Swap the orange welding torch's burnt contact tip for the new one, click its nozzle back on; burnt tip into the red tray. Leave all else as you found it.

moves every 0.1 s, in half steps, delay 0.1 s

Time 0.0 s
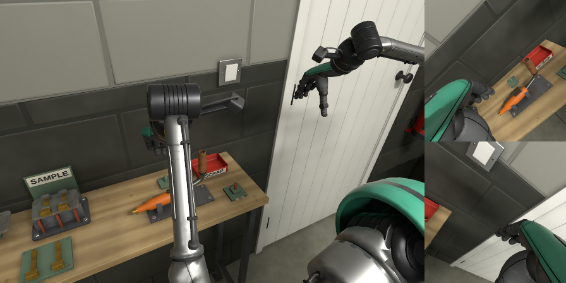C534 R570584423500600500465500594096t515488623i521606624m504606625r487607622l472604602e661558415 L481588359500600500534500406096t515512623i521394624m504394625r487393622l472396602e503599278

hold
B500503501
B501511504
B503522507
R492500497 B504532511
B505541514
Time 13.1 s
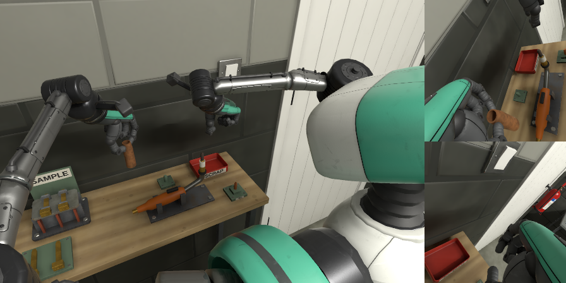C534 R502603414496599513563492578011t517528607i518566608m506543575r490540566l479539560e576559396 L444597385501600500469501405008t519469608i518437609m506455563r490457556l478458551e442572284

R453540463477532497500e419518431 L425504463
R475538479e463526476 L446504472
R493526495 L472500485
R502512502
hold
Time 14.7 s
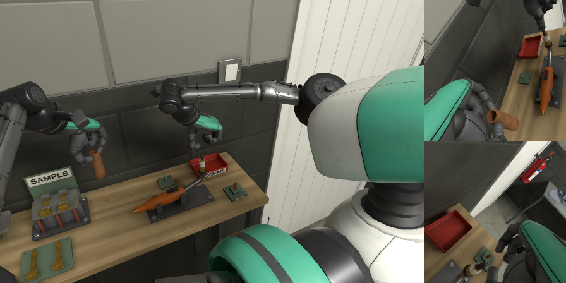C534 R494613407500600500576500565011t517528607i518566608m506543575r490540566l479539560e559563383 L430599378500600500469500405008t519469608i518437609m506455563r490457556l478458551e442575279

R502542498e500536518 Le500500500
R502540498e496532515
R500530500e497522508
R500518500500500500500e497516504
hold
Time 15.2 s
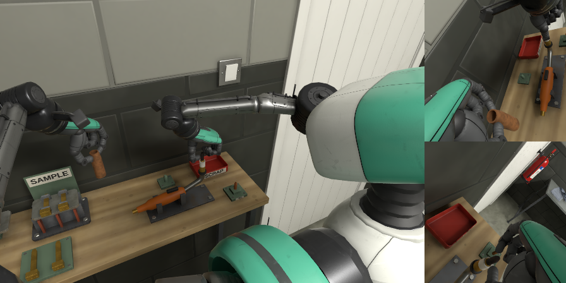C534 R494623406500600500576500565011t517528607i518566608m506543575r490540566l479539560e559570387 L430599378500600500469500405008t519469608i518437609m506455563r490457556l478458551e442575279

R502500498 Lt501473482
Rt500503500i500497500
Rt500505500i500495500
hold
R500498500i501495500
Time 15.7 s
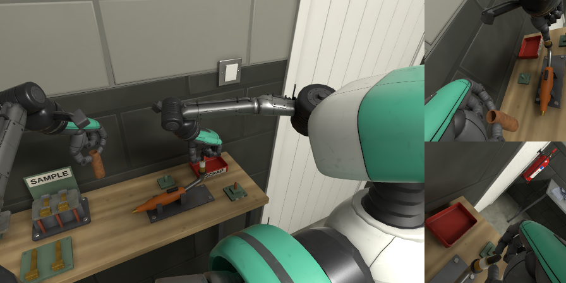C534 R494623406500600500576500565006t517531607i518562608m506543575r490540566l479539560e559571387 L430599378500600500469500405008t516469608i518437609m506455563r490457556l478458551e442575279

Ri501495500
Rt501502500i501495500
Rt500503500i500495500
Rt500503500i500497500
Rt500499499i500499499
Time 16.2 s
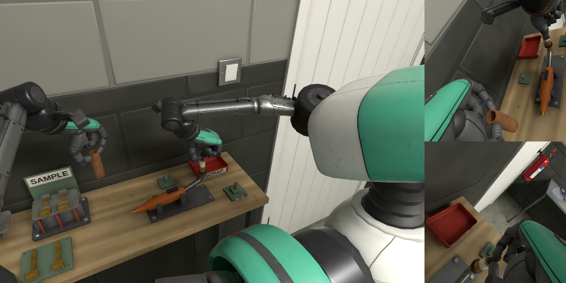C534 R494623406500600500576500565000t517535607i518556609m506543575r490540566l479539560e559571387 L430599378500600500469500405008t516469608i518436610m506455563r490457556l478458551e442575279

Rt501510493i502489493m500500498r500500498l500500499
Rt503521486i505480485m500500497r500500497l501500497
Rt504527481i506475479m500500497r500500497
Rt504524483i506477481m500500497r500500497l501501497
Rt503522486i505478484m500500497r500500497
Rt503518489i504481487m500500497r500500497l500500498
Rt502513492i503485490m500500497r500500497l500500498
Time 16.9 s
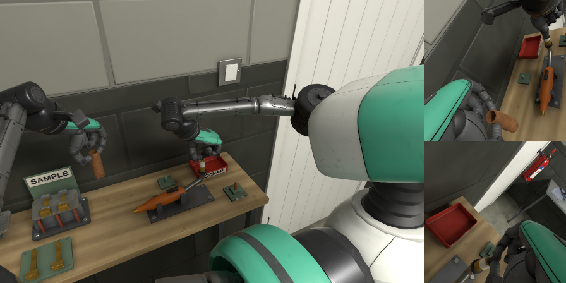C534 R494623406500600500576500565000t517536606i519556608m506543570r490540562l479540556e559571387 L430599378500600500469500405008t516469608i518436610m506455563r490457556l478458551e442575279

Rt502512493i503486491m500500497l500500498
Rm500500497r500501497l500501498
R500500500498492500500
R500500500498476500500m500500497l500501498e516502518
R500500502500458500500t502515491i504484489m500501498r499501499 Lt505473481
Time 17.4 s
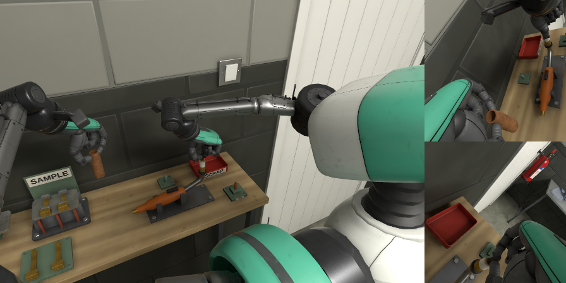C534 R494623406500600500575500566000t517536606i519555608m506543565r491541557l479541553e559571387 L430599378500600500469500405008t516469608i518436610m506455563r490457556l478458551e442575279

R500500502500448500500t502518488i504481486l500501499
R498500504500440500500t503521486i505479484m500501499r499501499e541502537
R497500504500434500500t503523484i506477481r500502499
R495500507500422500500t502525481i506475478e561484539
R493500507498404500500t502526480i507474477
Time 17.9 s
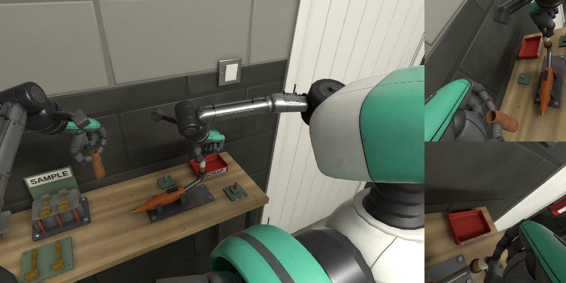C534 R494623407501600500539500592000t520536606i519555608m506545563r490542556l478542551e569570395 L430598378500600500469500405008t516469608i518436610m506455563r490457556l478458551e442575279

R491502507498390500500 L498500500
R491502505498386500500
R490502503498386500500
R490502501498386500500
R490502501500408502500
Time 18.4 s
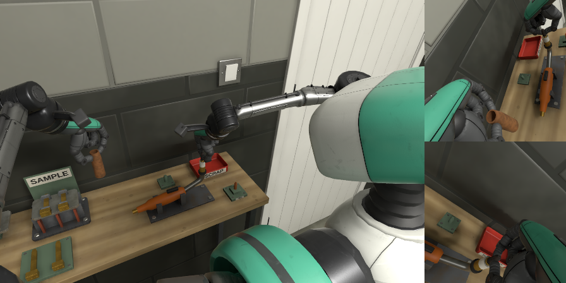C534 R494623408501600500453500588000t517537606i519556608m506545563r490543556l478542551e589570406 L430598378500600500469500405008t516469608i518436610m506455563r490457556l478458551e442575279

R492502499500450502500e531512510
R492502499
hold
hold
R494502497500458498500t503525482i506475478
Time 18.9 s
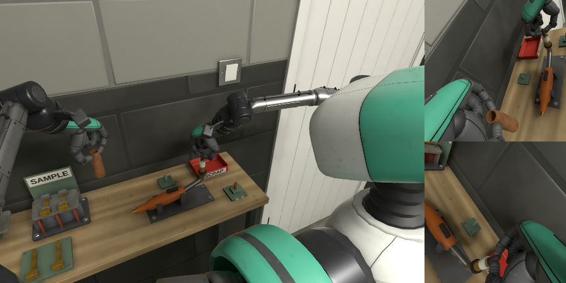C534 R493623408500600500421499561000t518536606i519555608m506545563r490543556l478542551e598573409 L430598378500600500469500405008t516469608i518436610m506455563r490457556l478458551e442575279

R493502495500418498500t503521486i506478482l500500499
R493502495498396498500t502517489i504481486m500501499
R495502493498394500500t501513492i503485489
R495502493500394500500t501511494i503486491
R495502491500392500500t501509495i502488492m500500501
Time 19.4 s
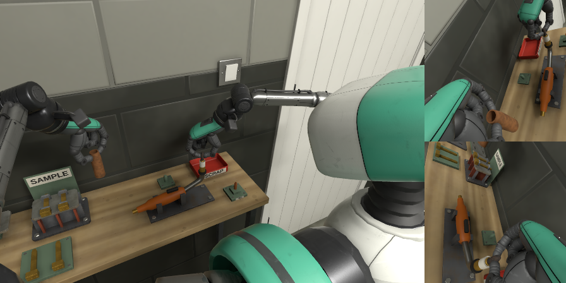C534 R492622408500600500400500504000t517536606i519555608m506545562r490543556l478542550e601581411 L430599378500600500469500405008t516469608i518436610m506455563r490457556l478458551e442575279

R497502490498388498500t501508496i502489493 Lt506473481i506527480
R499502490498382498500
R501502490498378500500t501507497i501492495
R501500492498416500500t501503499i501496498
R503500494498470500500t500499500i501500500
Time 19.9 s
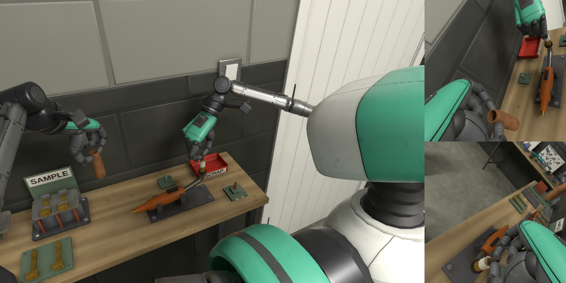C534 R491623407500600501440500420000t516535606i519555608m506545563r490543556l478542550e582589406 L430599378500600500469500405008t519469608i518437609m506455563r490457556l478458551e442575279

R504500498502540498500i500502500e543500519
R504502502502590498500t500499499i500503500
R504500502500616500500t500498500i500503500e607488537
R504500500500620502500t500495500i500505500
R502498500500616502500t501496500i499505500m500499505r500499502l500499503
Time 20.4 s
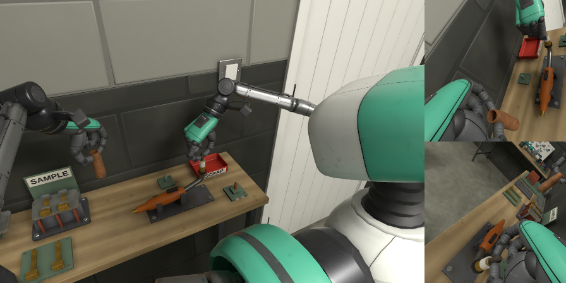C534 R492623407501600501417501444003t516533606i519558608m506546563r490543556l478542550e591589409 L430598378500600500469500405008t519469608i518437609m506455563r490457556l478458551e442575279

R502498500500610502500t501499500m500499506r500498506
R502498502500608502500t501502500m500500506r500499504l501498506
R504498502500608502500m500500506r500499506l501499503e493464495
R504498500500610502500m500499505r500499505l501498503
R504500500502616500500l501499503
